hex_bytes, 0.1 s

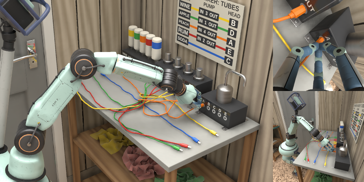R 288 911 1563, 59 68 43, 78 -36 -51, 0, tips 0 -6 148, 5 4 147, -7 4 148. Base. Camera 975, 1 48 88, 100 -1 0

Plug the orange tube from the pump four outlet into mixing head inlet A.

800800800800800800FFF8008157F57E47F47F58267EC7E9800800800
